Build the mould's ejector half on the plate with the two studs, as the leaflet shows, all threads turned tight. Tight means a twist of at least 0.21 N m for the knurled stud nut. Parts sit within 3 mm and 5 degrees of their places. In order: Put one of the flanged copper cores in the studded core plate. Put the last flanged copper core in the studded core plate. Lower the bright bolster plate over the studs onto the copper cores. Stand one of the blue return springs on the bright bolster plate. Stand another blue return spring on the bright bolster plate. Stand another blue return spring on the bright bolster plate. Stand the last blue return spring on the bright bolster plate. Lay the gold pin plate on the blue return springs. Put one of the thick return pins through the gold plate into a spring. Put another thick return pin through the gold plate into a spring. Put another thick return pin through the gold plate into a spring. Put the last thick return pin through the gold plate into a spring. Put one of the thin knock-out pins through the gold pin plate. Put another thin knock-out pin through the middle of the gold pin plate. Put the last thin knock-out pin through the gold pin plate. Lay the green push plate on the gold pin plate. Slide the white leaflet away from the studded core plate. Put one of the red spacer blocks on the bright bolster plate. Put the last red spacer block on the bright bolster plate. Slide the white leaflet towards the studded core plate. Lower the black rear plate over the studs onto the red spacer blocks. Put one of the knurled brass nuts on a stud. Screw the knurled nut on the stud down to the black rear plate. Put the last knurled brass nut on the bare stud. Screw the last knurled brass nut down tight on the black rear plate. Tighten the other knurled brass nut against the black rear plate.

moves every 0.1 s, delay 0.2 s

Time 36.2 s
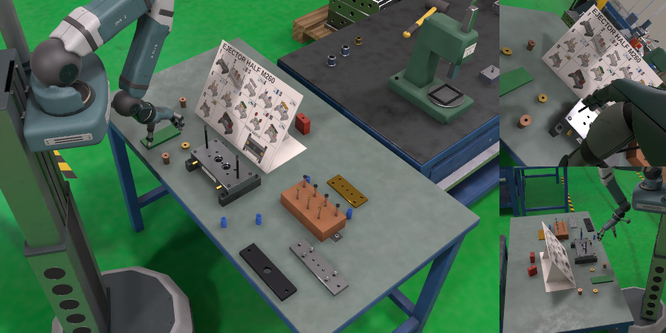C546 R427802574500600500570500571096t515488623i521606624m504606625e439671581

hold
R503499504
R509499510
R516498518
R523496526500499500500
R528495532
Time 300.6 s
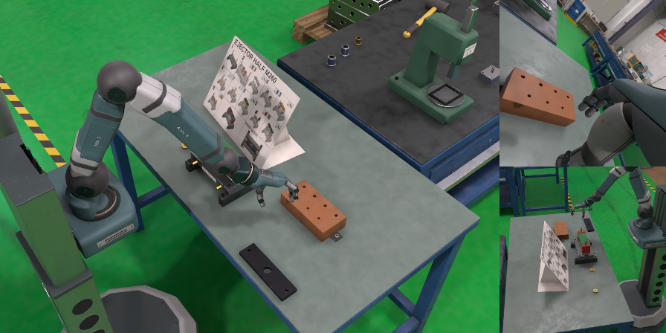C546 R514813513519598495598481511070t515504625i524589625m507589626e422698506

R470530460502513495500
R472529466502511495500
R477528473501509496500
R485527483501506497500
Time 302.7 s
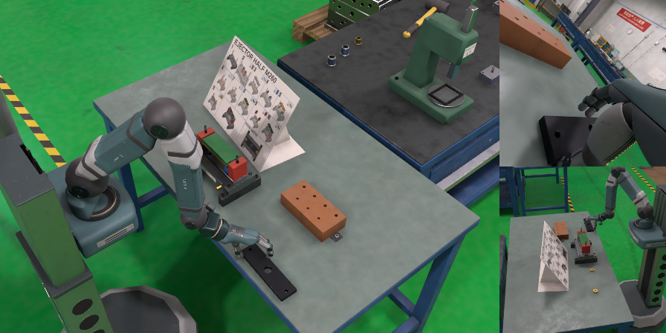C546 R500845492529596496594470486073t512502624i524589625m507589626e447716496

R518500515500496499500
R519500514500496500500t505505500
R519500513500497500500
R520499511501497499500t504505501
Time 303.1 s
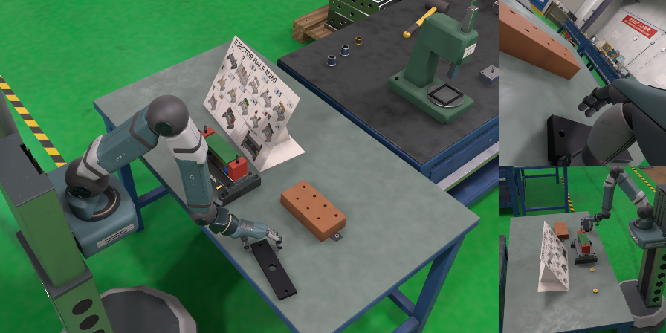C546 R506845498530595497595470492072t513502624i524589625m507589626e448717499

R520499510t503505501
R521500509500498500500t503505501
R521500508500498500500
R522500507500498500500
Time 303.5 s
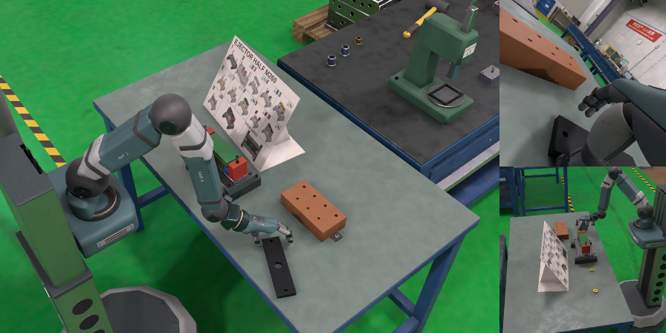C546 R514845503530595499595470495071t515504624i524589625m507589626e450718502

R522500506t502505500
R522500504
R522500503
R521499502500499499500
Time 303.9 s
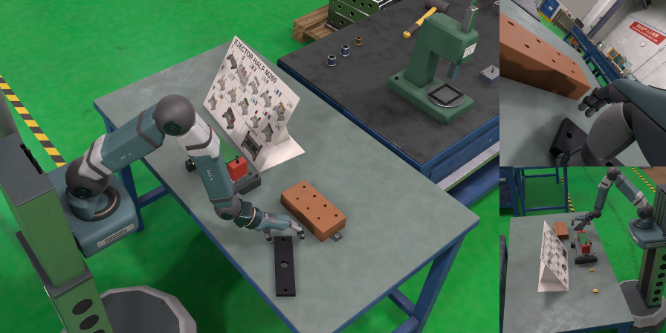C546 R523845505530596499596470498070t516504624i524589625m507589626e451720503

R510498502t501504500
R499495501
R495490501t499503501
R497485499t498500500
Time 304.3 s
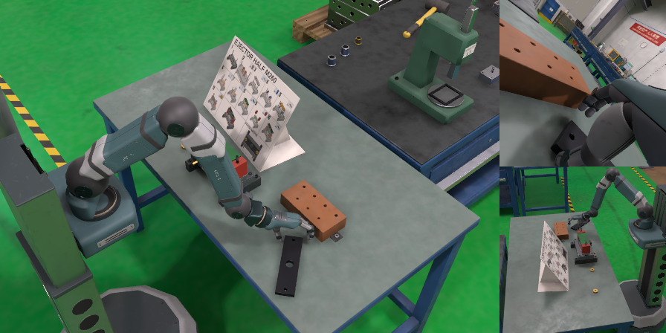C546 R529845506530595499595470499068t517506624i524589625m507589626e453722504

R499480495500501502500t498497500
R499478489500502504500
R498483480500504507500
R498492473501506510500
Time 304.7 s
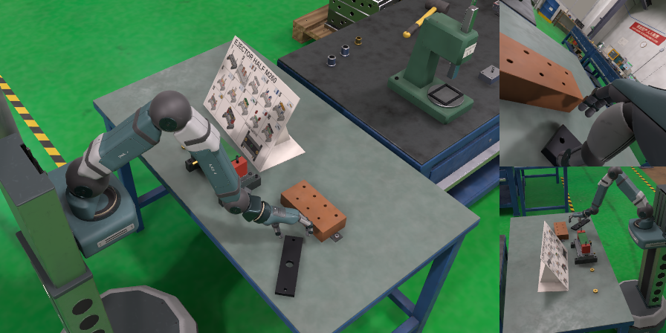C546 R528838505529596499596471498068t516506625i524589625m507589626e449717504

R497498466501507512500
R496500463501508513500
R494504465501507512500
R495509471501506510500
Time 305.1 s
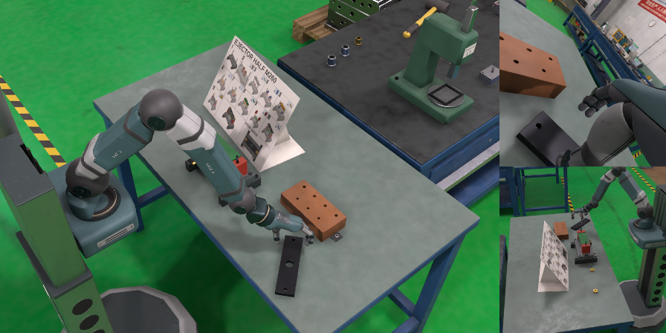C546 R527835494515599498598485489069t515505625i524589625m507589626e444713500

R497515481501504506500
R499517490500502503500
R499511496
hold
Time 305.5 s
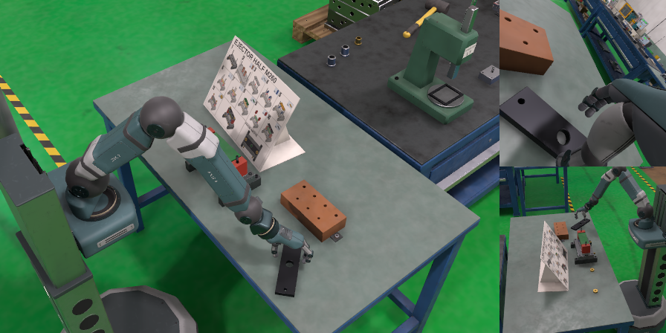C546 R525840484502600500598498482069t515505625i524589625m507589626e445714495

R499500499500500500500
hold
R500502501
R500507503
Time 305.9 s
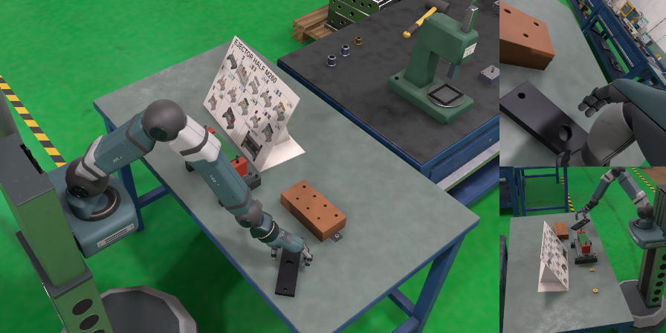C546 R524841483502600500598498482069t515505625i524589625m507589626e447716494

R500513505501500500500
R501517504
R501518502
R500512500
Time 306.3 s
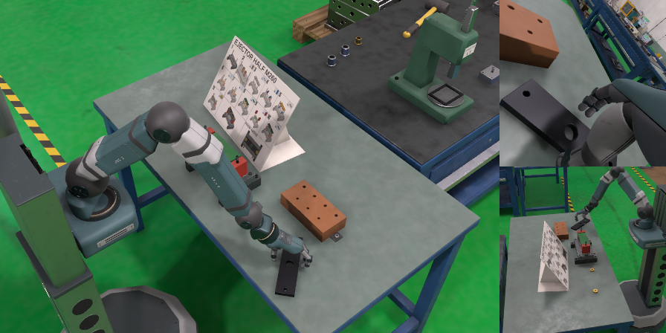C546 R524845485502600500598498482069t515505625i524589625m507589626e448717494

hold
hold
R500501500t500511500i500488500m500488500
hold
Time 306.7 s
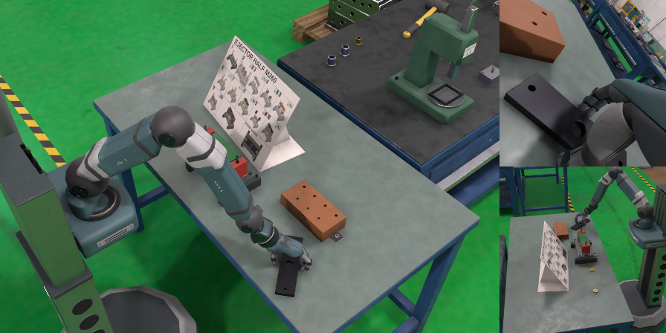C546 R524849485502600500598498482069t516505625i524589625m507589626e451720494

Rt500511500i500489500m500488500
Rt500510500i500501500m500501500
Rt499500500i500499500m500499500
Rt500511499i500494499m500493498
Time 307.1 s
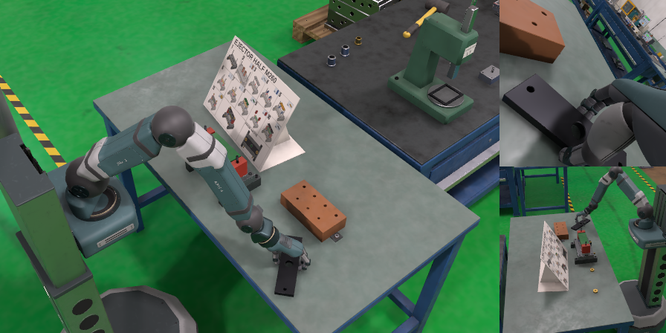C546 R524849485502600501598499482054t515512625i524581626m507581626e451720494

Rt501522496i499486498m499486496
Rt502531493i499483497m499483495
Rt502531493
Rt502532493i498483497m500483496
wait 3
R500496500
R500492500
R500487500
R500483500
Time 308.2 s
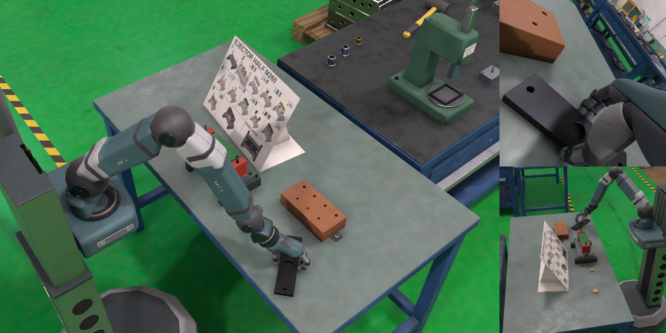C546 R524849485501600501598499482050t515513625i523578625m507578626e451720494

hold
R500489500
hold
Rt503533492i499484497
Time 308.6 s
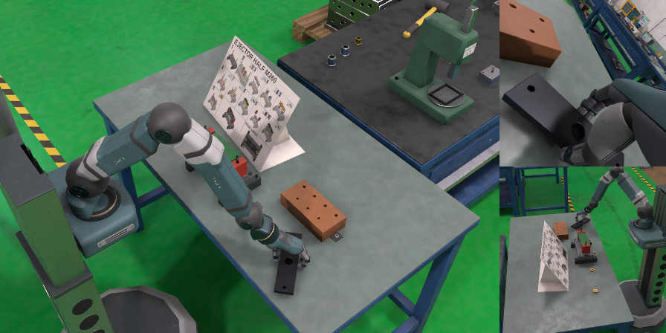C546 R524845485502600500598498482050t515513625i523578625m507578626e449718494

R499495500
R500491500
R500484500
R499476502
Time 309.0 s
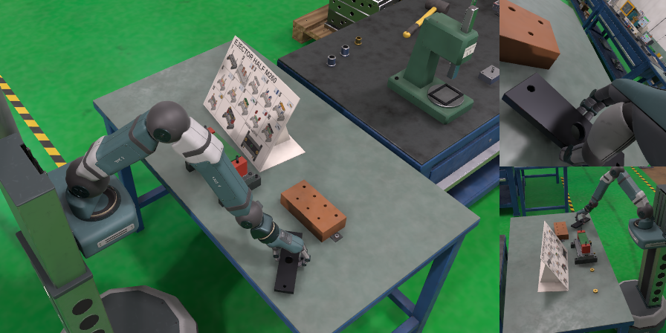C546 R525844485502600500598498482050t516513625i524578625m507578626e448717494

R499470505500499500500
R498464510500498500500
R498460516500497500500
R496460524500495500500
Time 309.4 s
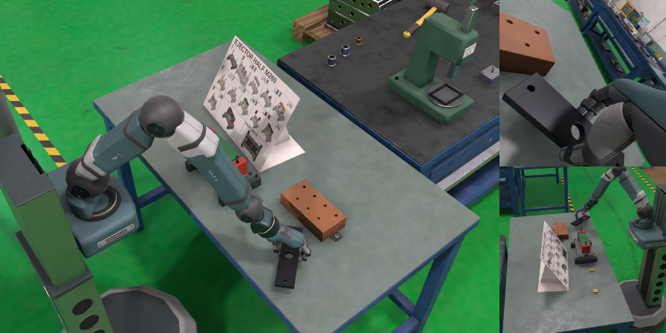C546 R525837486502600501598498482050t516513625i524578625m507578626e444713495

R495464530500494500500
R493470535500493500500
R492475538500492500500
R490480541500491501500
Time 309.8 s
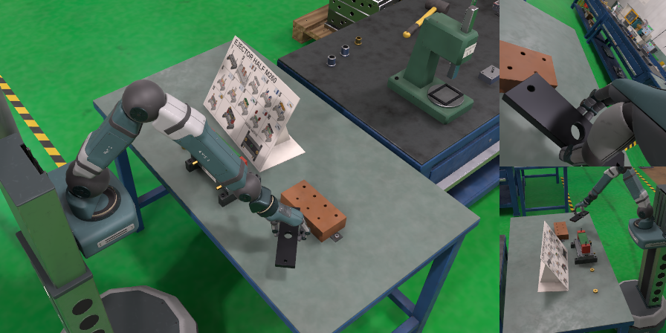C546 R523822495502600501599498489050t516513625i524578625m507578626e434705500

R489482542500491501500
R488483542500491500500
R486483542500491500500
R484483542500491500500
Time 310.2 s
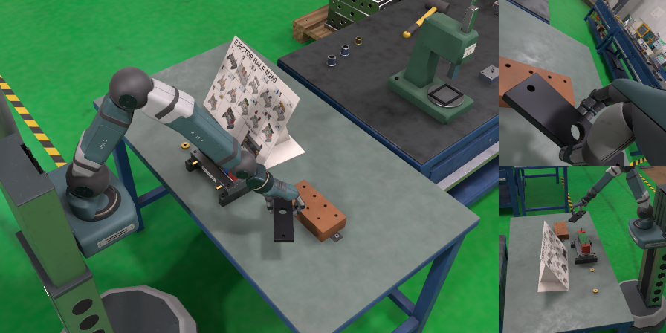C546 R519815510501600500600499501050t516513625i524578625m507578626e427700505

R482483541500491500500
R481483540500491500500
R480482540500491500500
R478482539500491500500
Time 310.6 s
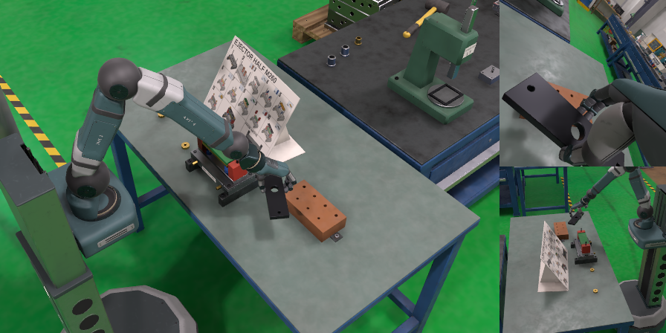C546 R513809527502600500599498514050t516513625i524578625m507578626e420697510

R477482539500491500500
R476483537500490501500
R475483536500490501500
R473482535500490500500
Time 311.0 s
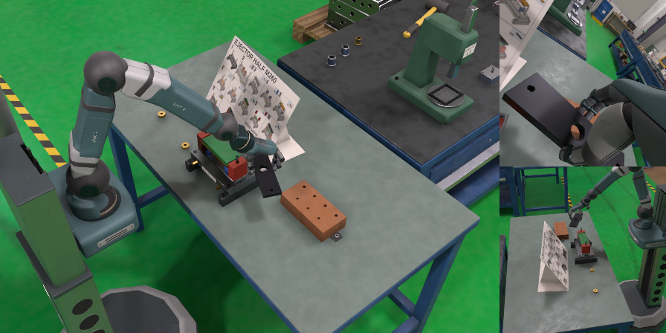C546 R505803542502600501596498527050t516513625i524578625m507578626e412695512

R472481535501490500500
R470481534500490500500
R469482532500490501500
R468482531500490501500
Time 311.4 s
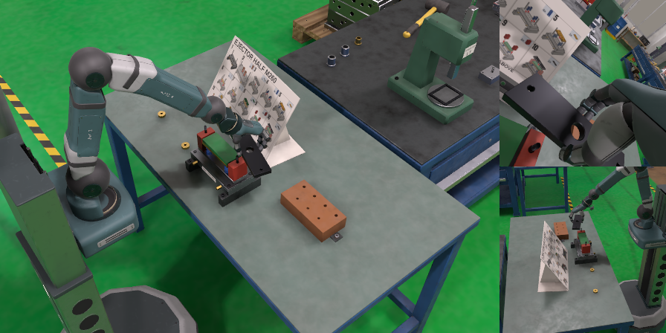C546 R494798556501600500591499541050t516513625i524578625m507578626e404692512

R467484529501490501500
R468493527501491500500
R470504524501491500500
R479515517500494501500
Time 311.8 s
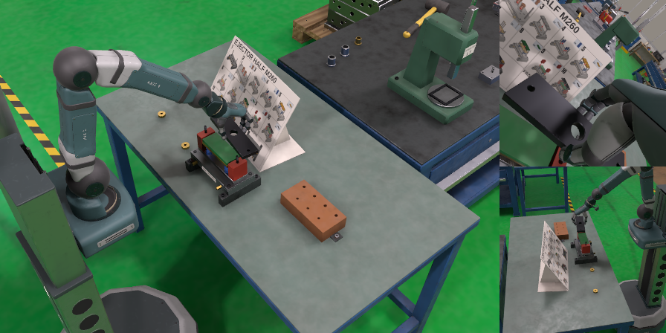C546 R482792568501600500585499553050t516513625i524578625m507578626e396691511

R488521509500497501500
R495520503
R498514501
R499505501
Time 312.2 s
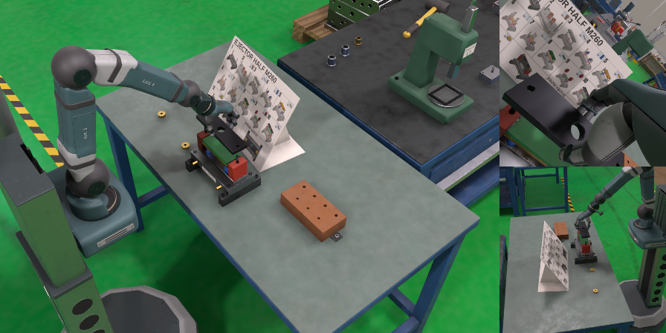C546 R473798575500600500580500561050t516513625i524578625m507578626e396691512

R499499500
hold
hold
hold
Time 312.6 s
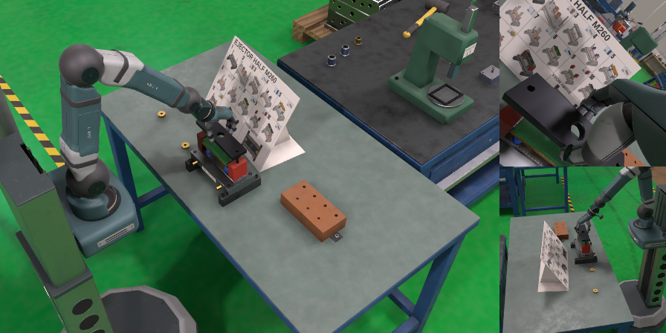C546 R472803576500600500579499561050t516513625i524578625m507578626e399692514

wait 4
R500497499500499499500
R500499499
R499501499
R499502499
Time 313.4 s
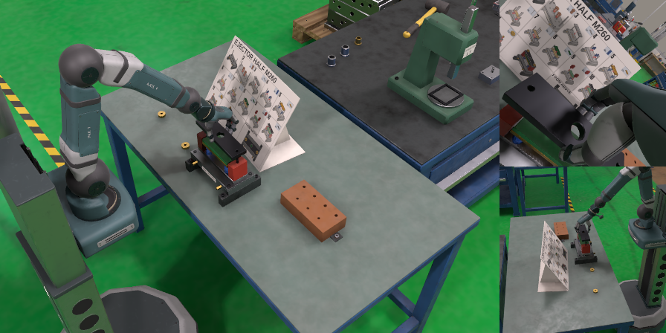C546 R472803575501600500579499561050t516513625i524578625m507578626e399692514

R499503499
R500502499
R500502500
R500500500
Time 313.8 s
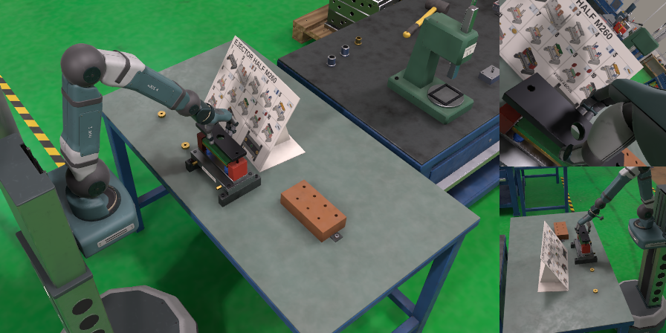C546 R472805575501600500579499561050t516513625i524578625m507578626e400692515

hold
hold
R499501499499498499500
R499507499498497499500
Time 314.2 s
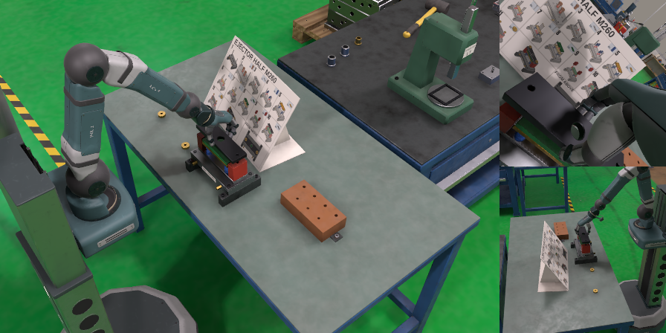C546 R472807575501600500579499561050t516513625i524578625m507578626e401692516

R499510500
R500512500t500525495i499487498m499487496
R499507499t500509499i500496500m500496499
R499501499t500499500i500501500m500501500
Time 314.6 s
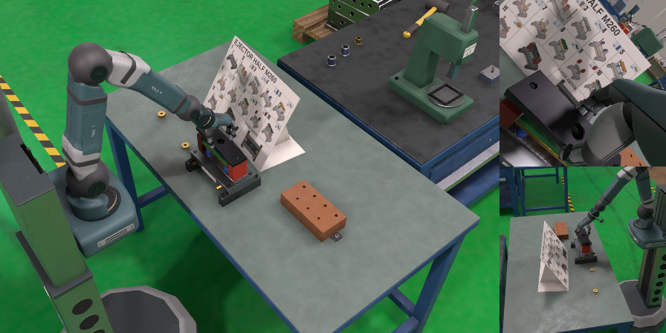C546 R472810575502600499577499563050t517513625i524578625m507578626e404693518

Rt500497500i500503500m500503500
Rt500495500i500505500m500505500
Rt499493499i500509499m500509499
Rt499496500i500505500m500506500
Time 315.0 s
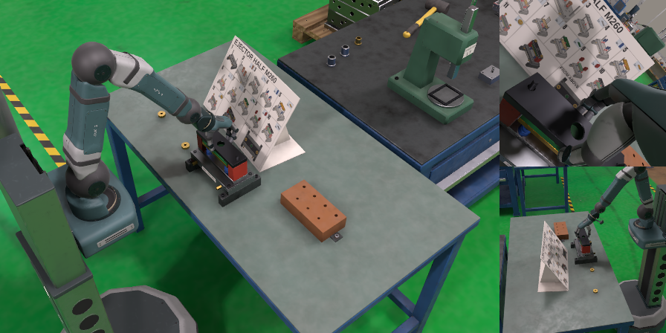C546 R472812575502600499577499563055t517511625i524580626m507580626e405694519

Rt499499500m500503500
Rt499502500
Rm500499500
hold
hold
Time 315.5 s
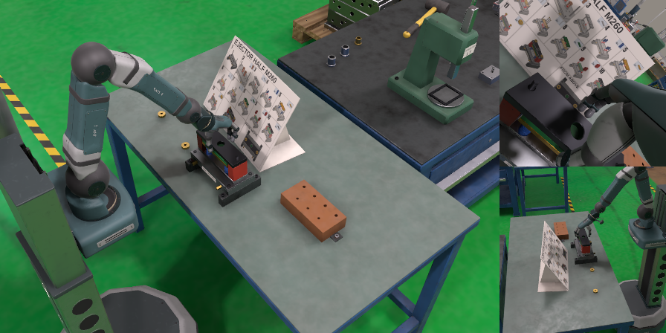C546 R472812575502600499577499563065t516507624i524587626m507587626e405694519

R500494500
R500487500
R500484500
R500485500
R501490500
hold
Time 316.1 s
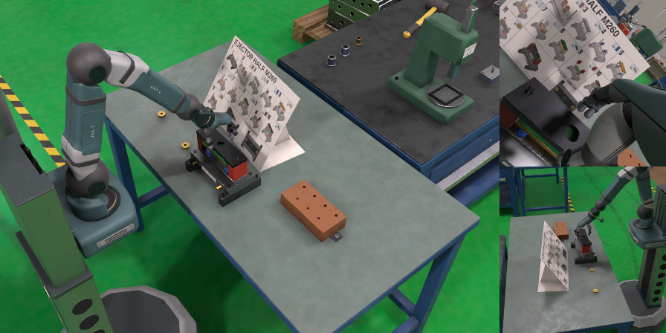C546 R472808575502600499577499563065t515507624i524587626m507587626e402693517

hold
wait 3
Rt500498500i499503500m499495498
Rt499492501i496509501m498477489
Rt499486500i494512500m498465472
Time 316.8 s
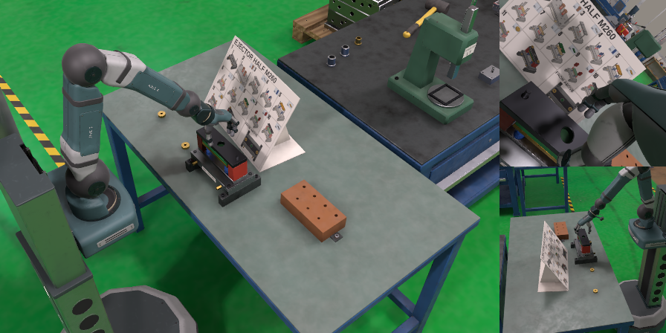C546 R472806575502600499577499563065t515507624i524587626m507586626e401692516

Rt500484499i494514498m500466461
Ri495510497m502481463
Ri497505498
hold
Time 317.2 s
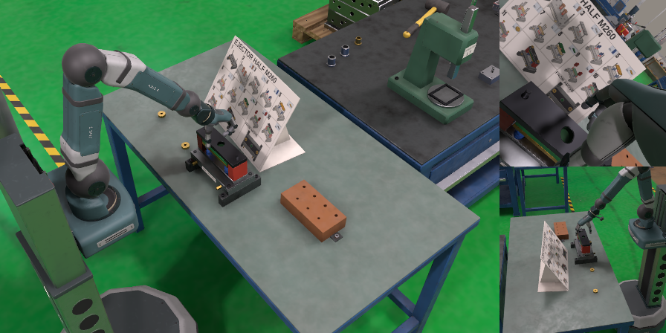C546 R472806575502600499577499563067t515493624i518600626m505550597e401692516

Rm500500497
hold
hold
R499490501
R499479504500499500500
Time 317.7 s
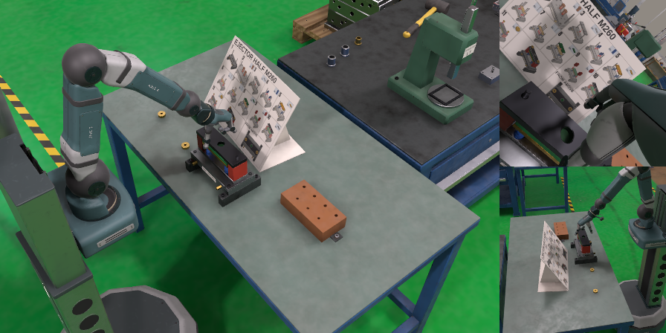C546 R472806575502600499577499563069t515488623i515602625m506543575e401692516

R496473515500496500500
R492476528500493500500t500510501i500495500
R488492539500491500500t500516501i500489500
R484508544500490500500t500514501
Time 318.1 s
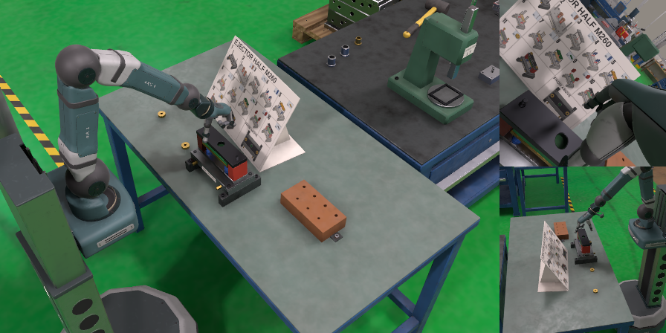C546 R472799577502600499576499565069t515488623i515602625m506543575e397691513

R480519548500489501500t500511500i500494499
R477522549501489501500t500512500i500491499
R474522549501489500500t500512500i500489500
R472522548501489500500t500510500i500489500
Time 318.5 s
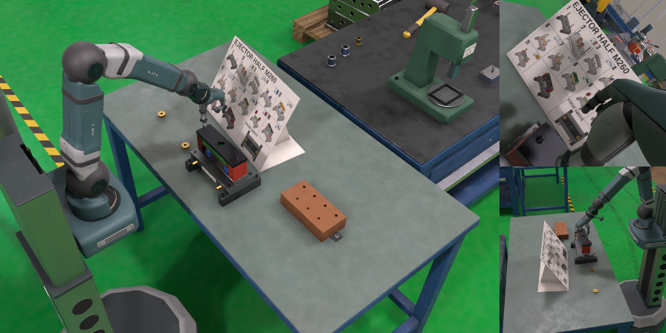C546 R466799594502600499566500575047t515505625i515590626m506543575e401693520

R469522546501489501500t500503500i500497500m500500499
R466522545501490501500t501513498i501488498m500500497
R464521544501490501500t500499500i500497500m500500499
R463521543501490500500t501510498i501487498m500500499
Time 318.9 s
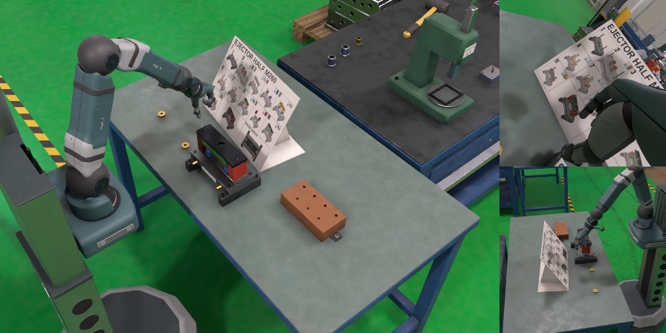C546 R455809613502600499553500584029t515517625i515578626m506544575e406697533

R461521540501490500500t499496501i499503501m500500502
R459520538500490500500
R457520537500490501500t499495501m500500501
R456520536501490501500t500498500
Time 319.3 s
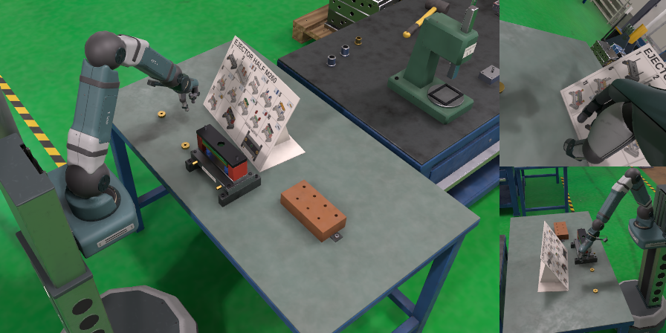C546 R441817630501600500541500591018t516524624i516569625m506543573e406703545

R456520533501490500500
R457519529501491500500
R462524524500493501500
R469529519500494501500
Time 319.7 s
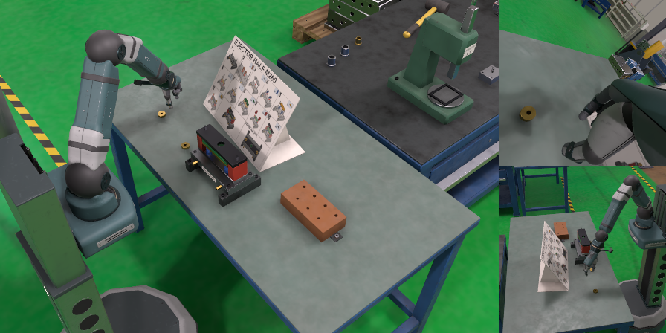C546 R424825645501600500527500596026t515519625i515575626m506543574e402710557

R481530511
R491526504
R496516501
hold
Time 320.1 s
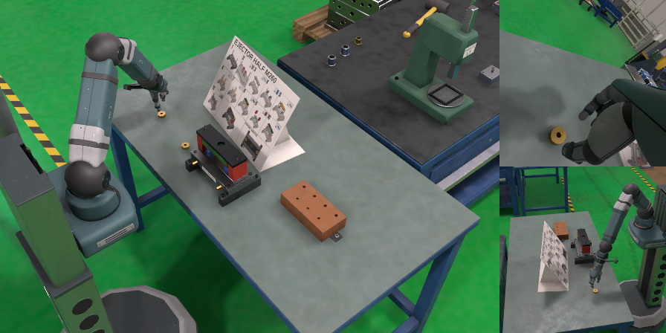C546 R412836653500600499519501598026t515518625i515575626m506543574e399718566

hold
hold
R501506499
R501513499
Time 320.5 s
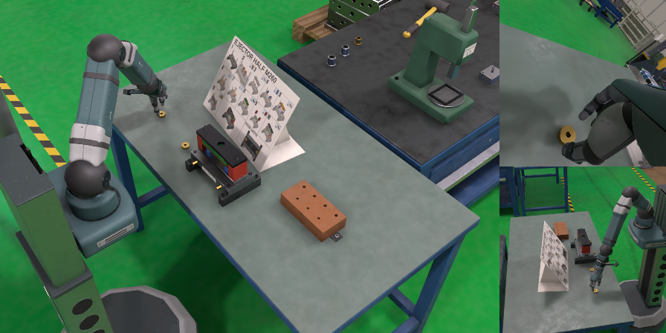C546 R411840653500600500519500598026t515518625i515575626m506543574e399720568

R500518500
R500517500
R500511500
hold
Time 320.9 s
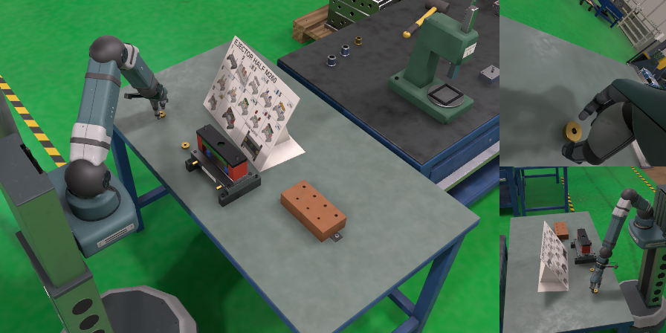C546 R411846653500600500519500598026t515518625i515575626m506543574e399723571

hold
Rt500507500i500493500
Rt500513500i500487500
Rt500503500i500497500
Rt501506499i501494499m500500499
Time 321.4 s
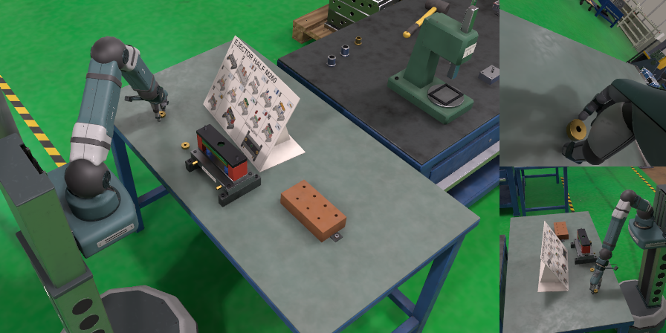C546 R411848653500600500519500598024t515520625i515573626m506543574e400725572

Rt501508497i502492497m500500497
Rt501512497i501488497
R500499500m500500497
R500492500m500500497
